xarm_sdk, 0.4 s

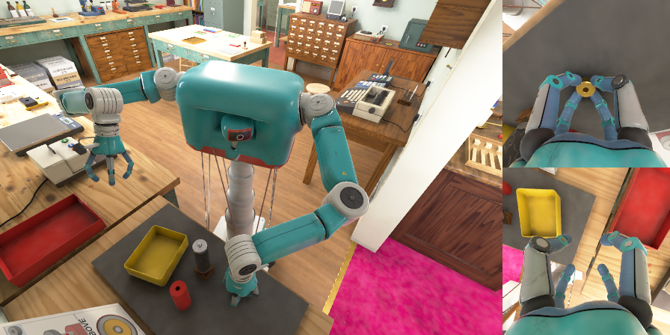R 415 -260 1104, 36 3 -93, -62 -74 -26, 58, tips 0 -36 123, 35 0 123, 0 35 123, -35 0 123. L 515 180 888, -1 -2 -100, 3 100 -2, 22, tips 0 18 122, 18 0 122, 0 -18 122, -17 0 122. Base. Camera 763 259 1595, -72 -20 -67, -31 95 5
right.set_servo_cartesian([415.2, -259.5, 1103.6, -164.1, -14.6, -44.4])
right.set_gripper_position(390)
right.move_thumb(0.0, -35.9, 123.4)
right.move_index(35.4, 0.0, 123.1)
right.move_middle(0.0, 35.4, 123.1)
right.move_ring(-35.4, 0.0, 123.1)
left.set_servo_cartesian([515.4, 179.9, 887.9, -179.1, -0.5, 178.1])
left.set_gripper_position(148)
left.move_thumb(0.0, 17.5, 122.1)
left.move_index(18.3, 0.0, 122.4)
left.move_middle(0.0, -17.9, 122.3)
left.move_ring(-17.1, 0.0, 122.4)
base.move(0.0, 0.0, 0.0)

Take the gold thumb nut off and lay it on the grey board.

right.set_servo_cartesian([415.4, -259.6, 1103.6, -164.1, -14.6, -44.4])
right.set_gripper_position(391)
right.move_thumb(0.0, -36.1, 123.4)
right.move_index(35.5, 0.0, 123.5)
right.move_middle(0.0, 35.5, 123.5)
right.move_ring(-35.5, 0.0, 123.5)
left.set_servo_cartesian([515.0, 179.6, 906.6, -179.1, -0.5, 178.6])
left.set_gripper_position(205)
left.move_thumb(0.0, 22.2, 122.4)
left.move_index(23.2, 0.0, 122.7)
left.move_middle(0.0, -22.9, 122.7)
left.move_ring(-22.0, 0.0, 122.8)
